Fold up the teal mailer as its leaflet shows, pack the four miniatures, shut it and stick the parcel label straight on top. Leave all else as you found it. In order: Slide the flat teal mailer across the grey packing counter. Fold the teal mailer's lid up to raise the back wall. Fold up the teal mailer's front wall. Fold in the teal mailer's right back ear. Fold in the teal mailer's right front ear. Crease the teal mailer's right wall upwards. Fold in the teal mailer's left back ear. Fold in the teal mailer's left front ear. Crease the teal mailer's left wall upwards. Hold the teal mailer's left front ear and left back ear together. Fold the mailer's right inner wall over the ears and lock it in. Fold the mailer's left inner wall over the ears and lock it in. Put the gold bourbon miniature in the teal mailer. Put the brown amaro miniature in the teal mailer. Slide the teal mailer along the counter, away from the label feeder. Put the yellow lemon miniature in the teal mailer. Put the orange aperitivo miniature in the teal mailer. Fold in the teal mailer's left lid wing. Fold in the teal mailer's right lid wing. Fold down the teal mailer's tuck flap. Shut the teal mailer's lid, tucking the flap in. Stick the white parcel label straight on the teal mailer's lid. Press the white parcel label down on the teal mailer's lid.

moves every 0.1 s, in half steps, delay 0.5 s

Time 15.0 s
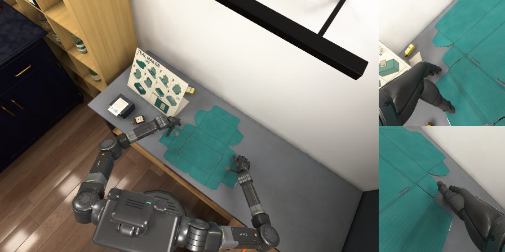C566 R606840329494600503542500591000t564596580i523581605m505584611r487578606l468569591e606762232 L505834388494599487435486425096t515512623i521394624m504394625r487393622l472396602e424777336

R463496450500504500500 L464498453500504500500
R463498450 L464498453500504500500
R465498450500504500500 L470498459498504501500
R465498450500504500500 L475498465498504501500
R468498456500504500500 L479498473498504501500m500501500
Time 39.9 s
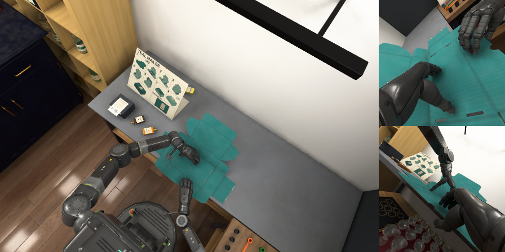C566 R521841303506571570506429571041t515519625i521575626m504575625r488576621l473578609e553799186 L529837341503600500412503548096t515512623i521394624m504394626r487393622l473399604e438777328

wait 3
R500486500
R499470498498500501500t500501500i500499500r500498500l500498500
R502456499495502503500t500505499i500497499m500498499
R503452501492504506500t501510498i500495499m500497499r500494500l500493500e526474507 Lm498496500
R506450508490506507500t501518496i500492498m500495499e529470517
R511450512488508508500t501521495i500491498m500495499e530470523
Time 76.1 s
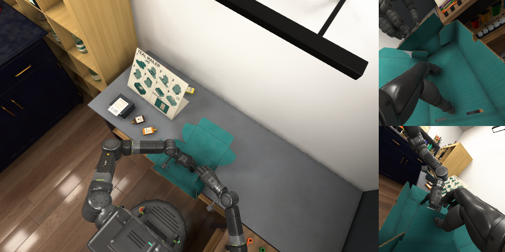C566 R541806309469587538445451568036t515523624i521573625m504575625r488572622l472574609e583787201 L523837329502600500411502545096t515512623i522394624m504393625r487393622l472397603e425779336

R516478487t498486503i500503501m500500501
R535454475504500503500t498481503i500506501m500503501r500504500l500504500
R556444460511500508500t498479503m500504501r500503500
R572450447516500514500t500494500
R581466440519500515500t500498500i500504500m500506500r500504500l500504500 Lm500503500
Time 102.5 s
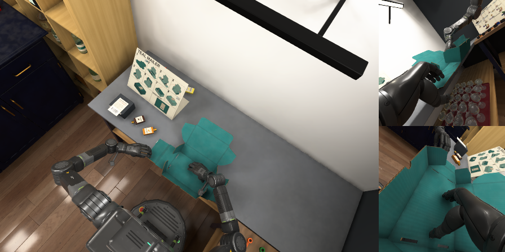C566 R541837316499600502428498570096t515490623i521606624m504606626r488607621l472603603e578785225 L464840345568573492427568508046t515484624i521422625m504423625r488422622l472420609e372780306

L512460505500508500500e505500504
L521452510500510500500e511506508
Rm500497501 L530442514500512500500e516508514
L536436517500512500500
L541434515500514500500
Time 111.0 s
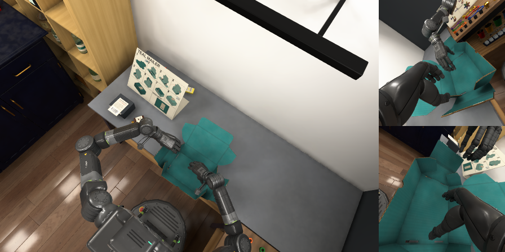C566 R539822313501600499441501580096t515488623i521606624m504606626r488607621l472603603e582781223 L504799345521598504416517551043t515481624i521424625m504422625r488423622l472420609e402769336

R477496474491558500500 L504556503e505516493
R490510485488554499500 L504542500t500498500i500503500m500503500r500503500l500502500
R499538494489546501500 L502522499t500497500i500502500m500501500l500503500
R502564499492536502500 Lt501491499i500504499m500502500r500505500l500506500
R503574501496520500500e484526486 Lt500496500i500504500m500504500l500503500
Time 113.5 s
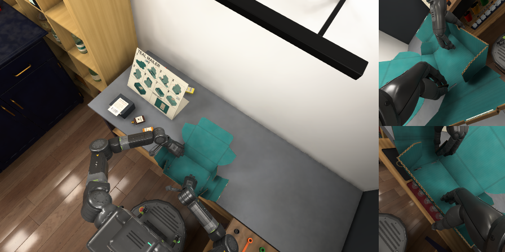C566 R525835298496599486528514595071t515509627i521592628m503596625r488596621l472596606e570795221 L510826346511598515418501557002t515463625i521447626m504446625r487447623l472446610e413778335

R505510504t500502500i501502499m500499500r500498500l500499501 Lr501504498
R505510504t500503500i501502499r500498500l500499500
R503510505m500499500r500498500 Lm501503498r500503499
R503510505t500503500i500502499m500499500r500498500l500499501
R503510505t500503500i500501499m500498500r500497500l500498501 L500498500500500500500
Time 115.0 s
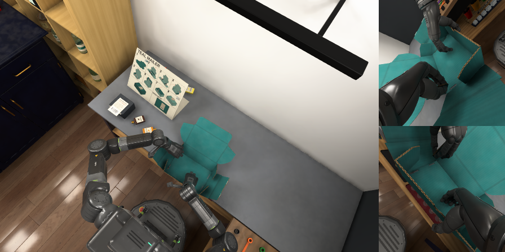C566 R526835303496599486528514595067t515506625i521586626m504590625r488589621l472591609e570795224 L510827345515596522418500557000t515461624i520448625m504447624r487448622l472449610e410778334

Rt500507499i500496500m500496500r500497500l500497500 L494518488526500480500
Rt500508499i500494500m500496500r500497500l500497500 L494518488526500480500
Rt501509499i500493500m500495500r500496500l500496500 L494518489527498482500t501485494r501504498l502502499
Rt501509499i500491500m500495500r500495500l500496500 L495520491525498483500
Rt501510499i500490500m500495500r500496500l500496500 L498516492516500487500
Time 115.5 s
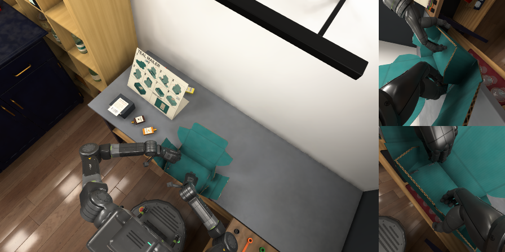C566 R526835303496599487528514595061t515510625i520586626m504587625r488584621l472586610e570795224 L507830343529586542418500557000t515461624i520448625m504447624r487448622l472449610e399780329

R501506493t500510498i500489499m500494499r500496500l500496500 L500512496508500494500
R497490490t500506499r500496500l500495500
R495466487t499502500m500497500r500496500 L498512501r500502499l502502499
R492430488t499492502i500504501m499504501r499503501l500503500
R494412489500498500500t499479503i500515502m499514502r499515501l500515499e516472523
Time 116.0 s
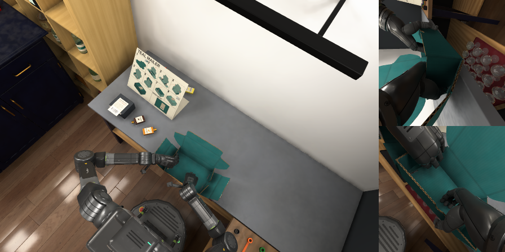C566 R526836303496599487528514595047t516520624i521583625m505580625r488579621l472580609e570795224 L506834341541569560418500557000t515461624i520448625m504447624r487448622l472449610e392785320

R500414491506486499500t500472502i500522501m500520501r500517501l500519498e526466511
R507428492514472497500t500477500i500518500m500517500r500516500l501514498e536466488 Lt501485495l500501500
R518434491520460499500r500511499e544466468
R527434491522454500500l500504498
R544442493519450502500r500503499
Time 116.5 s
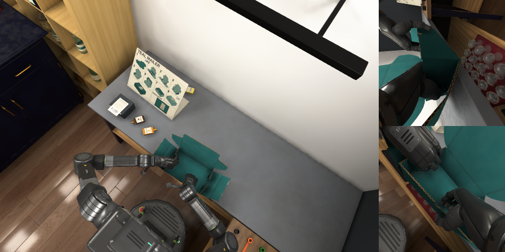C566 R525827300496599485528515595037t515524624i521575625m504577625r488575622l472577610e571792226 L506834340543566561418500557000t515461624i520448625m505448624r487449621l473449609e391786319

R559450496517450502500
R572460501513450504500l500501500
R581462501513452504500l500499501
R585464503513450504500l500499500
R584466501513452504500l501500500
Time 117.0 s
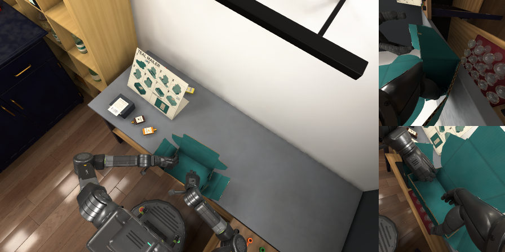C566 R527811299499600497505503600083t515498624i521596626m504596626r487596622l473594607e580785221 L506834340543566561418500557000t515461624i520448625m505448624r487449621l472449609e391786319

R578468502512454505500l500501500
R563472504510462506500
R538482503506476503500
R514492502503490501500
hold
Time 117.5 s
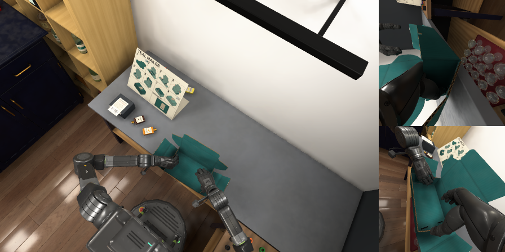C566 R547800299495599510459489590083t515498624i521596626m504596625r487596621l472596607e592771204 L506834340543566561418500557000t515461624i520448625m505448624r487449621l473449609e391786319

hold
R517514507495492496500t500503500i500499500m500498500r500497500
R540526511493486495500i500501500m500499500l500498501
R569524489497488499500t500508501i500498500m500498500r500498500
R588512457505496504500t500501500m500498500
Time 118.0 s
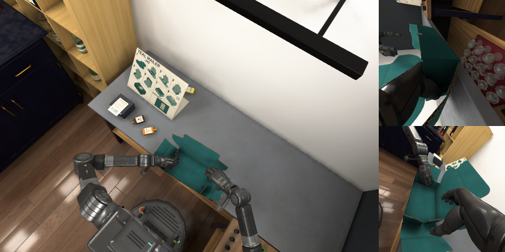C566 R557795300489598514441482579083t515498624i521596626m504596625r487596621l472597606e593769202 L507834340543566561418500557000t515461624i520448625m505448624r487449621l473449609e391786319

R602506436511500508500t500506501i500498500
R604508430513500511500t500497500i500501500
R599522435517500516500i500499500
R595540440521500518500 Li500507498m500504498l499501499
R570570457525502518500e480532461
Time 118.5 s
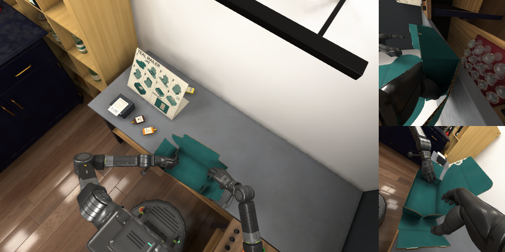C566 R566799299490599511435485575077t515502625i521595626m504595625r487594621l472595607e593769200 L506834340543567561418500557000t515461624i520448625m505448624r487449621l473449609e391786319

R544594473528502515500e475546477
R505600497528506506500e469554484
R479588516528510497500e465554484
R465566525524510490500
R469550523520510490500
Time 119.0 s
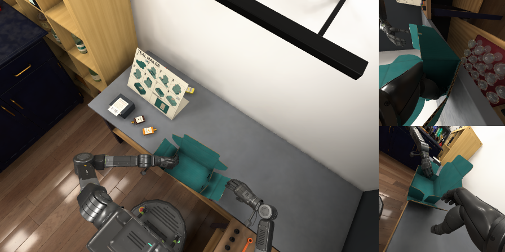C566 R591804284477594526439466571077t515501625i521593626m504593625r487594621l472595607e591772185 L507834340543566561418500557000t515461624i521447625m504448624r487449621l472450609e391786319

R481526515
hold
Ll501501500
hold
hold
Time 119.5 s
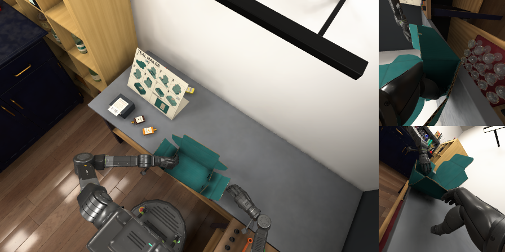C566 R590825285478585548443449565078t515500625i521593626m504593625r487594621l472595607e583784181 L507834340543566561418500557000t515461624i521448625m504448624r487449621l472450609e391786319

R469486523500496500500
R442472544502490499500m500498500r500498500l500499501
R436466551507484501500t500501500i500501500m500499500
R451470541513482504500t500510501i500496501m500497500r500496500l500497501
R460476536518480509500t501523500i500489501m500494500e493520538
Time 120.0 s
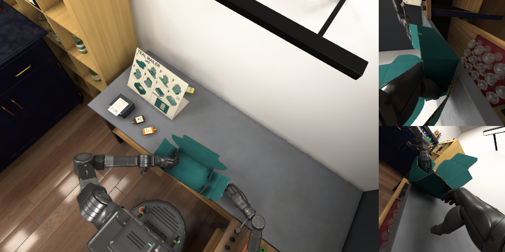C566 R588827286480584551444448564078t515500625i521593626m504593625r487594621l472595607e583785181 L507834340543566561418500557000t515461624i521448625m504448624r487449621l472449609e391786319

R460478536519480510500t501526498i500487500m500493499r500497500l500497501e491522543
R454480542520478512500t502528495i500485499m500492499r500497500e486524552
R446486548520478512500t502524493i500483497m500489499r500496500l500496501e480526562 Li499508496r501501500
R437494553521478510500t499482501i500505499m500501501
R436502551519480506500t498481503i501504500m500497501r500491500l500493501
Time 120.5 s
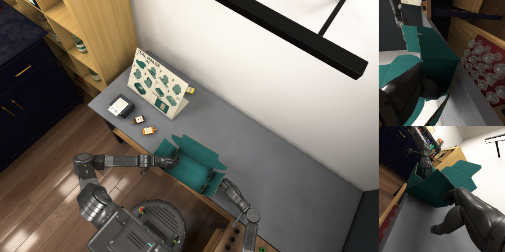C566 R577821295473580553438443555071t515505625i521591626m504591626r487591621l472592608e582788188 L506834340543566561418500557000t515461624i521447625m504448624r487449621l473450609e391786319

R447510541510484497500t498474504i501514501m500505501r500498500l500499500
R463514528503490489500t499489500i501511500 Lt501487495i500510496r500501499
R479512516i500514500
Ri500513500
Ri500509500
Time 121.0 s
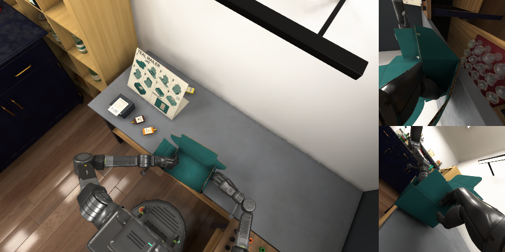C566 R563817306456567559436430532035t516527623i520574625m504581625r487586621l472588609e576794203 L506835340543566561418500557000t515461624i520447625m504448624r488449621l473450609e391787319

hold
Ri501503500
R484504504497502490500t500502500i500496500m500499500r500499500l500498500
R457508513495504478500i500495500 Lt499487496i499512496m500502499
R449512515492506468500t500504500i500494500m500496500r500496500l500496500
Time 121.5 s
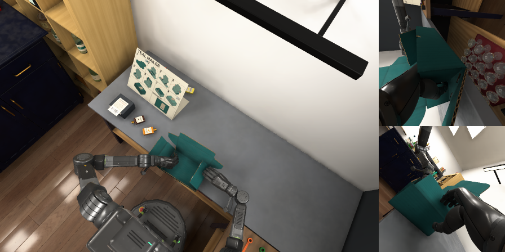C566 R557819311455567559432432525060t515510624i521586625m504583626r487584621l472587609e575795207 L506835341543566562418500557000t516460624i521445626m504449624r488450620l473450609e391787318

R464512509492508463500i501494500e520480487
R488510502493510465500t500505500m500495499r500495500l500495500
R496508497493508470500i501495500r500496500
R498508496493508477500i500495500m500497500
R498506496493506479500t501500500i500499500m500500501r500497500l500497500
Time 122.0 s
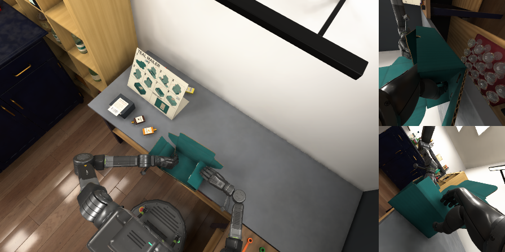C566 R552820313462572558426438527058t515511624i520585625m504583626r487584621l472585609e575795206 L506835341543566562418500557000t516460624i521445626m504448624r488450620l473450609e391787318

R496508497493508474500t501506499i500496500m500499500r500497500
R495510496496510466500
R497510495498510470500
Rt500502500 Lt498488496i499512495
R502502499500502496500
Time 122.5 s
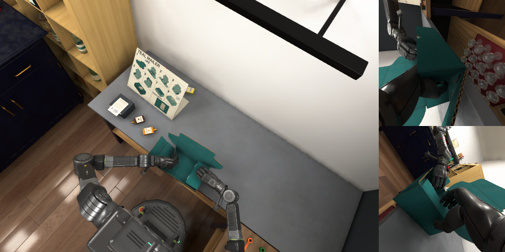C566 R549823313486582555415461536048t515516624i521582625m504577625r487578621l472580609e580790204 L506835341543566562418500557000t516460624i521445626m504448624r488451620l473450609e391787318

hold
Rt500503500i500494500m500497500r500497500l500496500
R502504499499500498500
R501510497497502490500t500503500m500497500r500497500
R501516497497504481500t500504500i500494500m500498500r500498500l500498500
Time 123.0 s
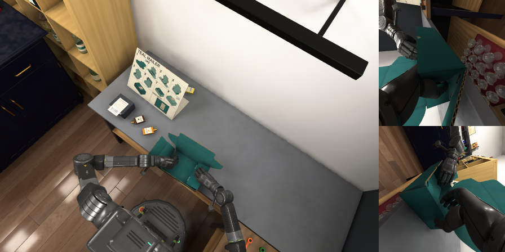C566 R549825313506584554412478542042t516521624i521581625m504576625r487575621l472577609e583787203 L506835341543566562418500557000t516460624i521446626m504448624r488450620l473450609e391787318

R501522497495506482500m500498500r500498500
R499524498495508487500t500504500i500495500m500498500r500498500l500498500
R499526498493506490500t500504500i500495500m500497500r500497500l501497500
R499526498494506492500t500504499r500497500
R501524497492506488500t501506499i501495500m500497500r500497500l500497500
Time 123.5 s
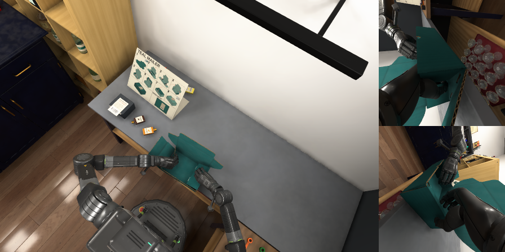C566 R549826312509584553412482543038t515523624i521578625m504573625r487572621l472574609e583786203 L506835340543566562418500557000t516461624i521446626m504448624r488451620l473450609e391787318

R501520497489506483500t501508498i501494499m500497499r500497500l500497500
R499516498486506478500m500497500
R499512498487506480500t501508499i500494499m500496500r500498500l500498500
R499508498491504487500t501508498i500495499m500497500
R504506498t502510498i500495499m500497499r500499500l500498500
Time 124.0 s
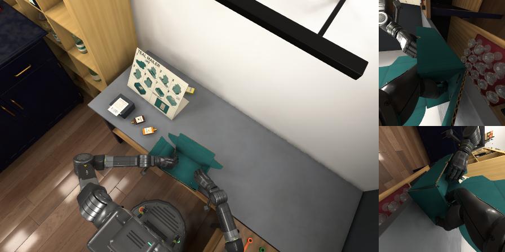C566 R550831312522584549413495549030t515527624i520574626m504570625r488568621l473570609e582788204 L506835340543566562418500557000t516461624i521446626m504448624r488451620l473450609e391787318

R505504497t502511497i500494499m500497499r500498500l500498500
Rt502512497m500496499
R507502496t502513496i500493499 Lt497488495i499512495
Rt502513496i500491498m500495499r500499500l500499500
Rt502514496i500490498m500494499
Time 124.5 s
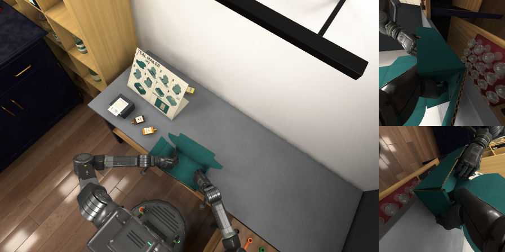C566 R550834311536584540416510553022t515531623i521569625m504566625r488565621l472567609e580789209 L506835340543566562418500557000t516460624i521446626m504448624r488451620l473450609e391787318

R505502497t503515496i499489498r500499500
Rt503516495m501493498l500499500
Rt503518494i499488497r500498500l500498500
Rt503519493i500487497m501492497
hold
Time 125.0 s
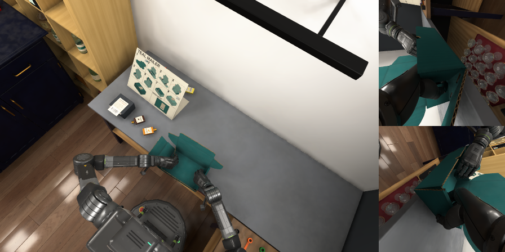C566 R550834311535584541415510552020t515533623i521569625m504566625r488563621l472565609e581789208 L506835340543566562418500557000t515460624i521446626m504448624r488451620l473450609e391787318

R504500498t503520492i500487496m500492497
Rt504521491i500487496m500492497r500499500l500499500
R502498499t504522491
hold
Rt504522491i499489497m500493498r500499500
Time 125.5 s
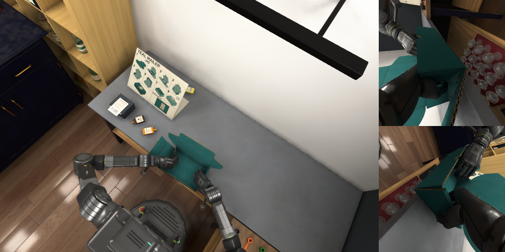C566 R551834311535584541415510552015t515535623i521566625m504564625r488561621l472563609e581789208 L506835340543566562418500557000t515461624i521446626m504448624r488451620l473450609e391787318

Rt504521491i499489497m500493498r500498500l500498500
Rt504521491i499489497m500492498
R497498504t504522490i500489496r500498500l500498500 Lt498488496i500510496m500501499
R503498510t503518493i500492497r500498500l501498500 L502502508t498489496r500499500
R509498518t503514495i500494498m500495498 L502502517500498500500t498490497i500509497
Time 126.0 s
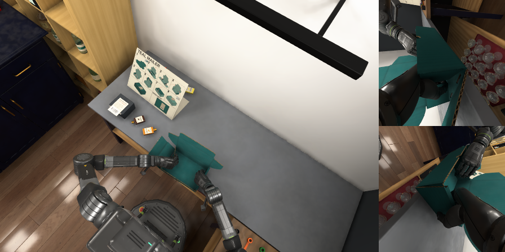C566 R552834310536584540416511553005t516540621i521560623m504559623r488560621l472562609e581788208 L506835340543566562418500557000t515461624i521446626m504448624r488450620l473450609e391787318

R517498527t502511496i500496499r500498499 L502504530500496500500
R525498535t502509497i500497499m500496498 L502504539500494500500t498491497i499509497m500501500r500499501
R527498535t502507498m501496499 L501504545t498492497i499510496m500501500
R528498533i499497499 L501504545501496502500i499510496
R523498526l500499500 L499504537501496502500
R519500519502500499500t501506498m500495498 L499504528i499507497
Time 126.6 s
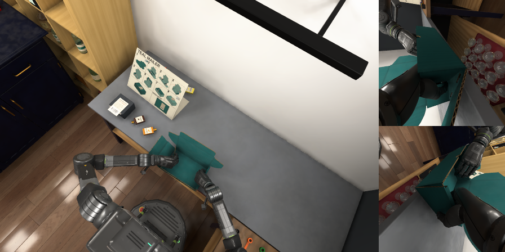C566 R553834313535584540415511552005t516540622i521560624m504559624r487558622l473559609e581788210 L506835343542566562417501556000t515460624i522445626m504448624r488450620l473450609e392786319

R514500509510500497500t501505499 L498504517502498499500
R509504500518500495500 L497504511t499490497
R506506495522500495500t501504499i500497500
R508504494522500495500 L497506504
R506504495522500495500
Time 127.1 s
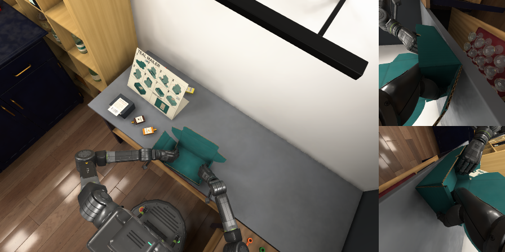C566 R558834320535584541415510552005t516540622i520561624m505560625r487559622l473558609e581787216 L507835352539567564415500552000t515462624i521448625m504448624r488448621l472450609e394784322

R507502496524500494500 Li500504499r500501499l502501500
R507502496524500494500
R506504495521500493500t499505498m500494498
R505510493515500494500r501498499
R507518492t498505499m500496499
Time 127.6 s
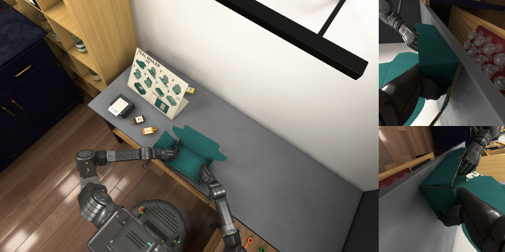C566 R558834321537577553415505552006t516540623i520561625m504560625r487559622l473558609e580789211 L506835353538567564414500552000t514463624i521449625m504448624r488448622l472449609e394784322

Rt499502500i500499500m500499500r500499500
Rt501500500i500501500m500501500r499501500l500501500
Rt501499500i500502500m500502500r499502500l500502500
Rt500498500i500503500m500502500r500502500l500502500 Lt501490497i499504498l500502499
Rt500497500i500503500m500503500r500503500l500503500
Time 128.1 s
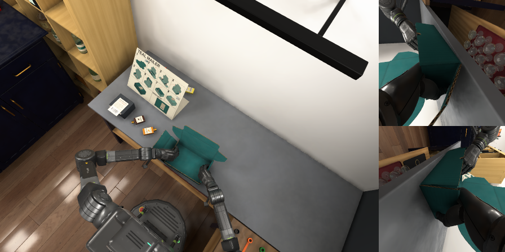C566 R558833321539568562415500553006t518538623i520559625m504559625r488559621l473558609e578792205 L506835353538566564414500552000t514462624i521449625m504448624r488448621l473449610e394784322

Ri500503500m500503499r500503500l500503500
R505518493t499497500i500501500r500504500l500504500
Rt498496500i500501500m500502500l499505500 Ll500502499
Rt497496500
Rt498496501
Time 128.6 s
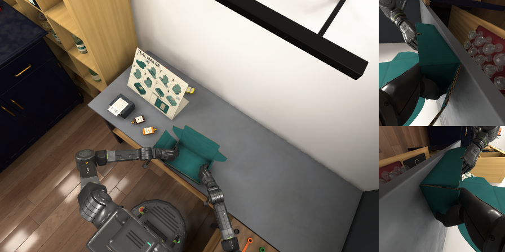C566 R558833322539568562416500554010t518536624i520562625m504561625r487561622l473560609e578792205 L506835353538567564414500551000t515463624i521449625m504448624r488448621l473449609e394784322

R505524493
R505532493
R505536493t499500500
R505540493
Li500503499
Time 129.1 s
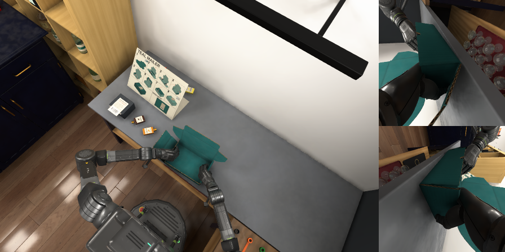C566 R558833321539568562416500554019t516531624i521564625m504564625r487565622l472567610e578792205 L506835353538567564414499552000t515463624i521449625m504448624r488448621l473449609e394784323

hold
R510526493
R510518493
R508516494
R508516494
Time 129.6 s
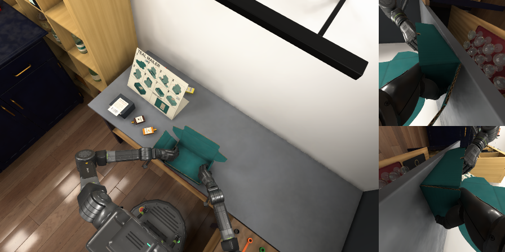C566 R558834321538568562416499553020t515529625i521564625m504565625r487565622l472567610e578792206 L506835352538567564414499552000t515463624i521449625m504448624r488448621l473449609e394784322

hold
hold
L501500502t500492498i500502499m500501500
L503496501t500497499i500501500m500501500r500501500l500501500
L504494500t500501500i500499500m500499500r500499500l500499500
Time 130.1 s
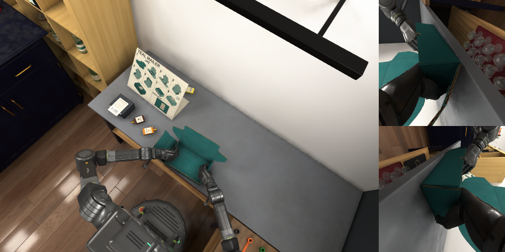C566 R558834321539568562416500554020t515529624i521564625m504565625r487565622l472567610e578792205 L506835352538567564414499552000t515463624i521448625m504448624r488448621l473449609e394784322

R505516493t500497500i500503500m500503500r500503500l500503500 L507488501501502497500t500500499
R499504489505498497500t500496500i500504500 L509470504491502505500t499500500i500499500l500499500
R494488488504500498500t500497500i500503500 L510452506477504512500t500499500
R489454488494500505500t500493500i500507500m500506500r500506500l500506500 L507432505469504518500t500502500i500497500m500497500r500497500l500498500
R490418489483500511500t500489500i500511500m500511500r500511500l500511500 L502422499465502520500i500496500r500496500l498495500
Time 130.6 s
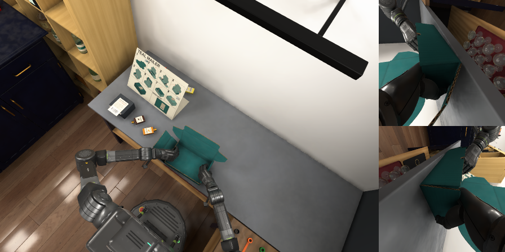C566 R558833321539568562416500554020t515529624i521564625m504565625r487565622l472567610e578793205 L506835352538567564414499552001t515464625i521448625m504448625r488448621l473449609e394784322

R492400488473500518500t500484500i500516500m500516500r500515500l500514500 L495408491466500522500t500506499i500490500m500491500r500492500l498485500
R489410488470500520500t500482500i500517500m500517500r500517500l501514500 L492402488465500520500t500502499i500496500m500497500r500496500l500492499
R489440492475500517500t500483500i500516500m500517500r500516500l500513498 L486414491460494514500t500506500i500492501m500492501r500492500l500493499
R491472496481500512500r500511500 L484430499454486508500t500509500i500490500m500490501r500490500l501491500
R493492499483502511500l500506498 L481440503449480506500t500514500i500484500m500485500r500488500l500487501
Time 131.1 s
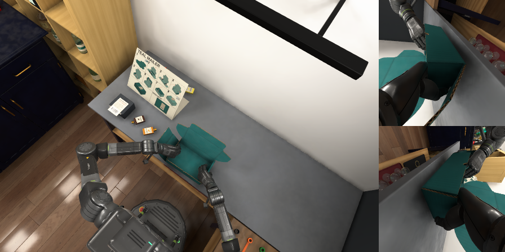C566 R557826319537572558416500554035t515522625i521572625m504572625r487573622l472575610e580790205 L508823353532581550415500553007t515467625i521445625m504445624r488445621l473446609e398774331

R492494502481504515500l500504499 L479438504446478505500t500517500i500482500m500485500r500486501l499482501
R490494503476504519500 L481442503451480505500t500518500i500482500m500484500r500482501l500481499
R488492504474504520500 L485454501462484504500t500518500i500482500m500481500r500484501l500485499
R490492503473504518500 L490474498477490503500t500515500i500485500m500482500r500481499l501489497
R489494501473504518500 L496490497r500487499
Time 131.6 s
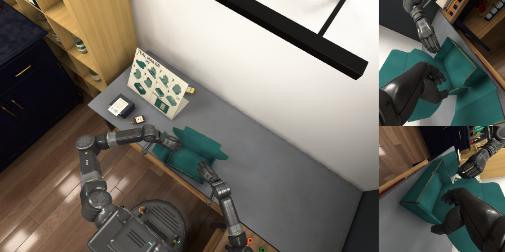C566 R554814317527587542416500554078t515500625i521593625m504594625r487594622l473593608e585782213 L504804351520596520411509546031t515477624i521431625m504431625r488432621l473429609e400766336

R489492501473504521500 Ll500495498
R488492502473504521500 Ll499496499
R488492504473504521500
R489496501472504519500
R490496503473504518500
